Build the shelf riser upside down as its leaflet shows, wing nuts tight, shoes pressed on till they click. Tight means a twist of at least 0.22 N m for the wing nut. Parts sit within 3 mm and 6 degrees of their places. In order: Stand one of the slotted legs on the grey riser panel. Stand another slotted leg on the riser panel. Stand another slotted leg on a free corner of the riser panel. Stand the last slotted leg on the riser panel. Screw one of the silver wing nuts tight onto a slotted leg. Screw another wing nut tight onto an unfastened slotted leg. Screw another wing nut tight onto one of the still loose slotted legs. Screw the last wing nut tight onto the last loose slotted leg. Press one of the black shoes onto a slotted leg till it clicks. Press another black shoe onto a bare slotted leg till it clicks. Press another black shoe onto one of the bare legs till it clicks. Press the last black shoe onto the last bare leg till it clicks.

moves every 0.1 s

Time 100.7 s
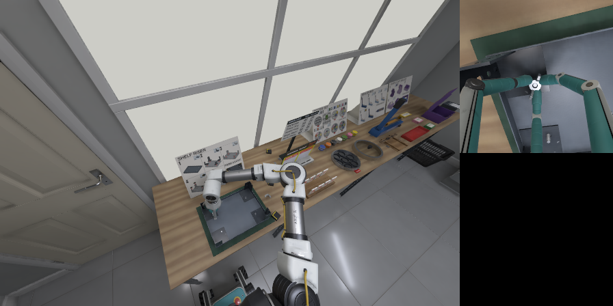C549 R475735333495600502596506473012t500486699i510504699m489507699e564637334

R500500500499518500500
R500500500499518500500i488497496m513489494
R500500500500517501500
R501500499501512503500
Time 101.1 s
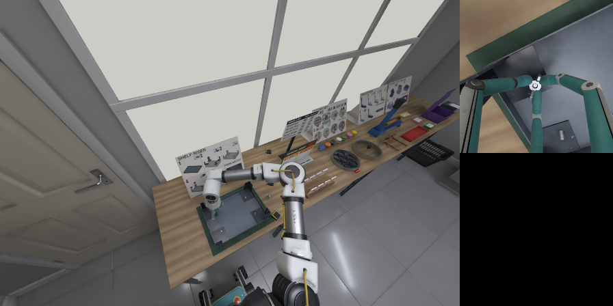C549 R474736333495600502588505453012t500487699i509505699m489507699e563637334

R502500499502506505500
R502500499502502507500
R502500499502500507500t500507498i491498497m510492496
R501500499502500505500t500502499i497499499m504497499
